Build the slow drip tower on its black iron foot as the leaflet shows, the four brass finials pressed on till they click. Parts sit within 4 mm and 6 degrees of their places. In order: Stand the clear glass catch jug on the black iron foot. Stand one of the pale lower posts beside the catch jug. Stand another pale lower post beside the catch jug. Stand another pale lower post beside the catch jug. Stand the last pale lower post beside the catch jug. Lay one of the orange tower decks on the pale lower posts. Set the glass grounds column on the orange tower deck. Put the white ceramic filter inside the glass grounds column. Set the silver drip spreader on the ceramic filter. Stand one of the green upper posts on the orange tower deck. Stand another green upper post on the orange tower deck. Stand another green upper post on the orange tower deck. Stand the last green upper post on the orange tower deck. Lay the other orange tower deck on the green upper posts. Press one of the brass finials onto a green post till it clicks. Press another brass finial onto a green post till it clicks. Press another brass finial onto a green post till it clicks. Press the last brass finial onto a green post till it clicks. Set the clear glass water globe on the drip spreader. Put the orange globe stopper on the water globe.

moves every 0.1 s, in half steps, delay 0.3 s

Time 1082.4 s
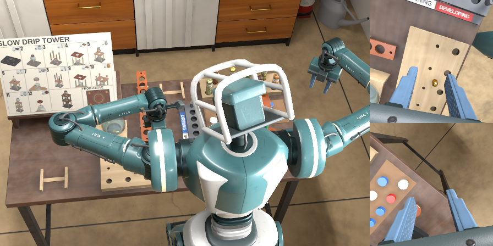C554 R638877564500600500588500452044e671815497 L486886509503600501519500402040e418828477

L448570466
L454562471500500503500
L467544480
L480526487
L491512496
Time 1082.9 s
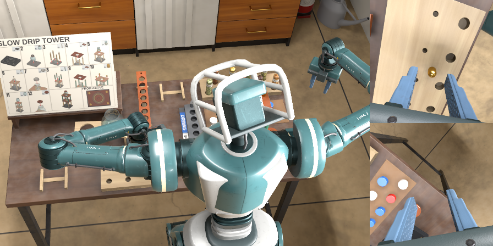C554 R638877563500600500588500452044e671815497 L469909499501600500518500402040e412831455

L497504498
hold
hold
L500510500
L500524500
